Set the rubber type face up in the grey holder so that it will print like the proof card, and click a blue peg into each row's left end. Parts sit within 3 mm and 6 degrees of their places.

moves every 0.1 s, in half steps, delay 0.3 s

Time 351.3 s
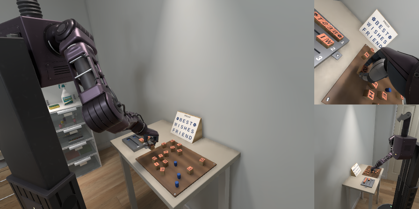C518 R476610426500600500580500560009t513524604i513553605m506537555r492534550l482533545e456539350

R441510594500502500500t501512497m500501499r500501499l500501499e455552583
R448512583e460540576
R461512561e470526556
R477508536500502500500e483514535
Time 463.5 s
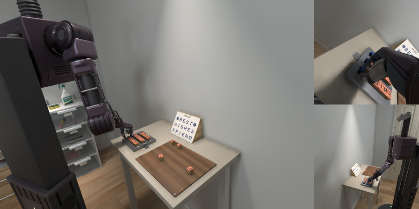C518 R440617462500600501573500568013t513521605i512558605m506537559r492534554l482532548e440557381

R503494501513418502500
R503492501514406501500m500500502l500501501
R502492499516404500500
R502492499517406497500
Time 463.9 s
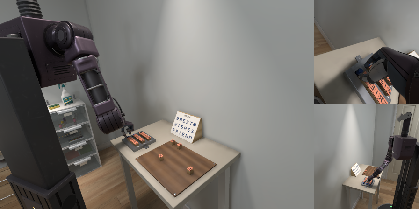C518 R440615462498600505541496591013t513521605i512558605m506536561r492534555l482532549e456553378

R502492499516410496500
R504494500514428497500
R504496500510450497500
R502498499506474499500
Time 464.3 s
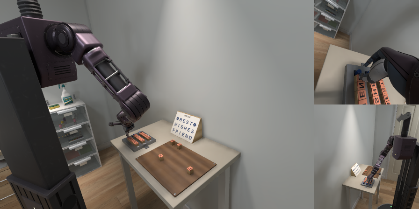C518 R440613462493599514476485596013t513521605i512558605m506536563r492534555l482533550e478541383

hold
hold
R498500501
hold
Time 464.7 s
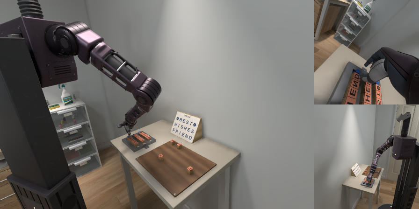C518 R441613462491598517454481587013t513521605i512558605m506536563r492534555l482533550e485535389

Rt513505500i500510500m499500502r500499501
Rt533520494i500530497m498510527r500498512l500499505
Rt541536481i506550486m496547543r497519539l497506525
Rt529547468i507545481m497584523r494563540l489536536
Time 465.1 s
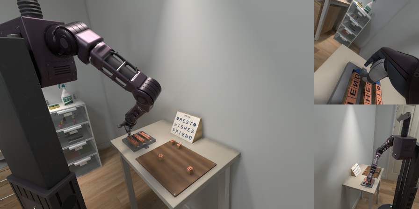C518 R441613462491598517454481587013t516522605i512560606m505536563r492534555l482533550e485535390

Rt502548463i508529481m500580493r494587509l481563519
Rt490532475i506514487l487558498
Rt492514489i503504496m502509493r500522489l495528490
Rt496501501i499494506m500495504r500502499l500508494
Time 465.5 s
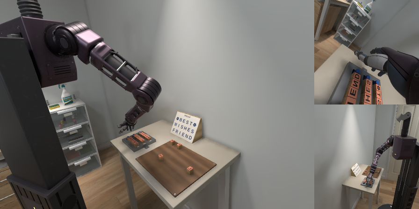C518 R441613462491598517454481587030t559571574i519614588m502614599r486592600l469567589e485535390

Rt497488509i493468522m499462517r500483510l500497502
Rt490476511i492442523m500426501r503442509l506468510
Rt481466505i496437512m502424470r506423480l514441494
Rt474463495i500454501m503454461r505442460l514446472
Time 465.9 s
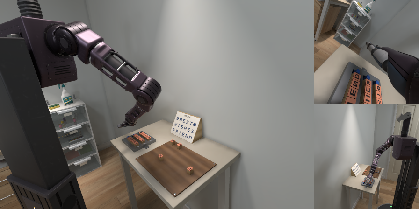C518 R441613462491598517454481587015t548582568i519608594m503612599r486612591l465596578e485535390

Rt481474494r503477462l503471467
Rt489486497i500492498l503494479
Rt496496498m500499495r500500494l503500492
R498502501t498498498i500498499m500500496l502500496
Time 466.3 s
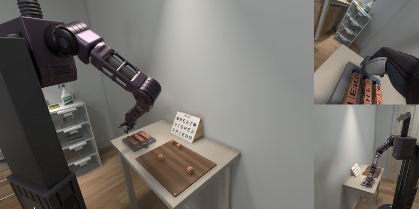C518 R441613462491598517454481587000t521540569i515543606m505536567r491534559l479532556e485535390

R498510501
R497516499i500498500
R497518499i500500501
R500518500
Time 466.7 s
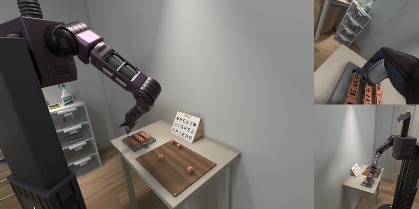C518 R441614462491598517454481587000t518537567i515540604m505536563r491534556l481533551e485535390

R500528496
R502538492
R505538488
hold
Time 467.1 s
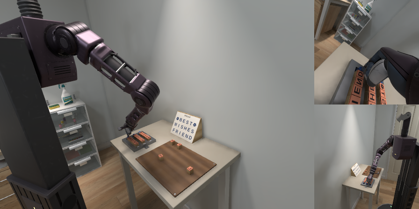C518 R441617462491598518454480587000t518537567i515538604m505536563r491534556l481532550e483537390

R504536491494500497500i499502501
hold
hold
R500514500
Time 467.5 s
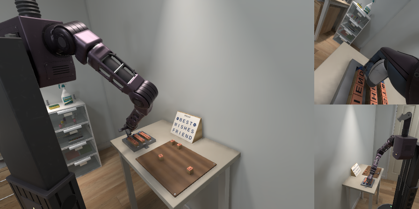C518 R441617462490598519454478586000t518537568i514540604m505536563r491534556l481532550e482537390

R500494507
R510484517i500498499
R523480524
R531488526
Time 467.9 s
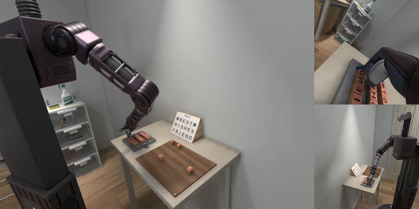C518 R442617461491598517454480587000t518537568i514542605m505536563r491534556l481532550e483537390

R534496527
R526502522
R514506513
R505510504
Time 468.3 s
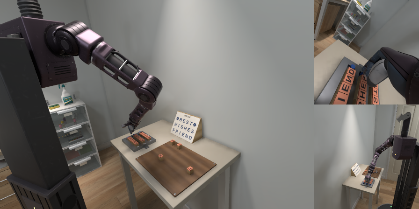C518 R448614467491598517454481587000t518537568i514540604m505536563r491534556l481532550e487533395

R500514500
R501528495
R501538490
R504538486i499503501
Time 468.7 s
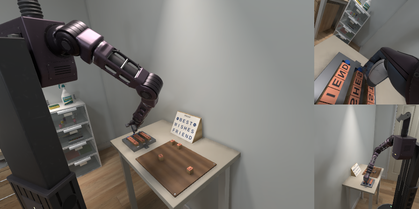C518 R450616468491598517454481587000t518537568i514540604m505536563r491534556l481532550e487533398

hold
Ri499503501
Ri500499500
R502534492i500503501
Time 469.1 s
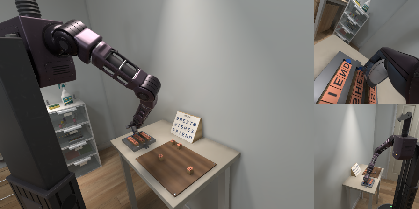C518 R450617468490598519454478586000t518537568i514541605m505536563r491534556l481532550e486534398

R498514497i500501501
R499496503i500501500
R509486516
R523480524i500497499
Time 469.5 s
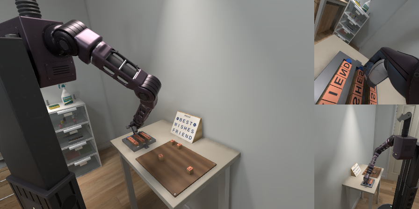C518 R450617467490598518454479587000t518537568i514542605m505536563r491534556l481532550e487533397

R531488526i500499500
R534496527i500499500
R525502520
R514506513
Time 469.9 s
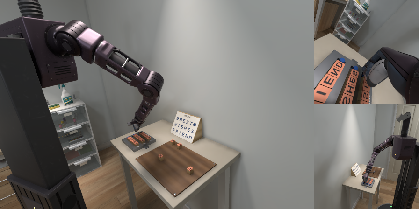C518 R454614471491598517454481587000t518537568i514540605m505536563r491534556l481532550e489530401

R505510504
R499514498
R498528492
R501538490
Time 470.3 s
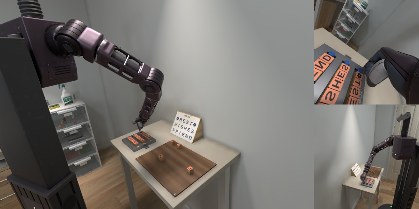C518 R458615475491598517454481587000t518537568i514540605m505536563r491534556l481532550e490528406

R504538486
hold
hold
Ri500499500
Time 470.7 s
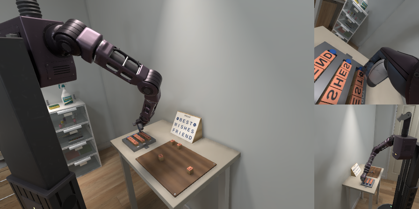C518 R458617474490598519454479586000t518537568i514541605m505536563r491534556l481532550e488530406

R500532493i500499500
R499514498
R496492505491500496500
R493478511477500488500i501497499
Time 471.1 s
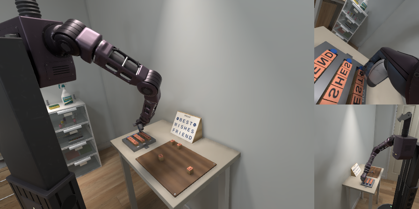C518 R459617474490598519455478586000t518537568i514542605m505536563r491534556l481532550e488530405

R491458512467500482500
R496416505472500484500i500499500
R497382499e548390523
R499392494
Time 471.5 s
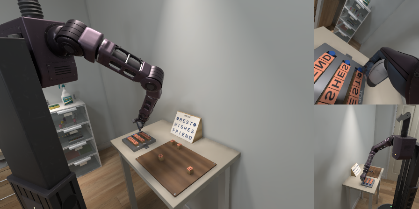C518 R458613475497600506454494588000t518537568i515540604m505536563r491534556l481532550e492522413

R498422497
R497458499i500501500
hold
hold
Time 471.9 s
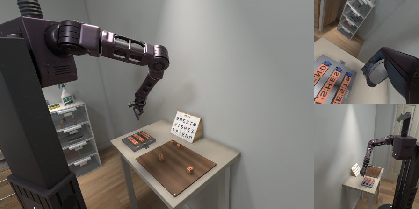C518 R458593474500600500454500589000t518537568i515539604m505536563r491534556l481532550e500505415

R497500499i500501501
Ri500501500
Rt500501506i499508502
Rt498493524i497524504
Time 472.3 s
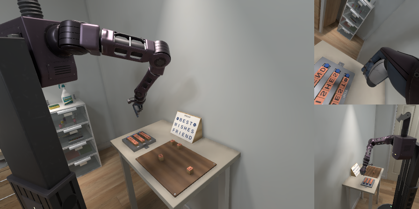C518 R458591475500600500454500589000t518537568i515538604m505536563r491534556l481532550e500503415

Rt496473535i498539502
Rt495457528i499540498l501500500
Rt497462512i500527496
Rt499477500
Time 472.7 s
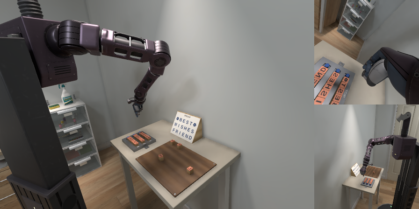C518 R458591474500600500454500589007t516529592i512562608m505536563r491534556l481532550e500503415

Rt500491498
hold
hold
hold
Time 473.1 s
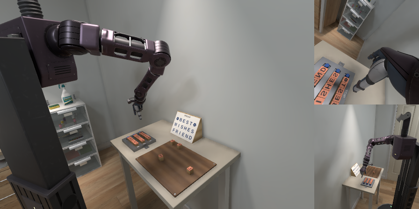C518 R458591474500600500453500589059t513491604i512589604m505536563r491534556l482532550e500503415

hold
hold
hold
hold
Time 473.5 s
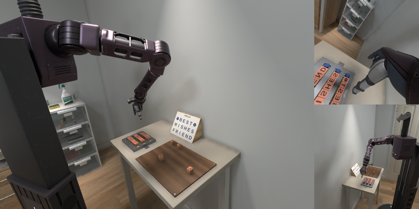C518 R458591474500600500453500589060t513490603i512589604m505536563r491534556l482532550e500503415

hold
hold
hold
hold
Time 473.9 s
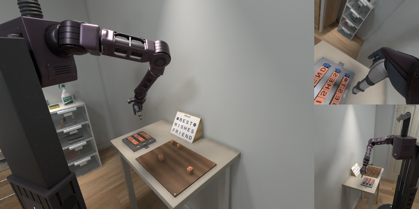C518 R458591474500600500453500589060t513490603i512589604m505536563r491534556l482532550e500503415

done
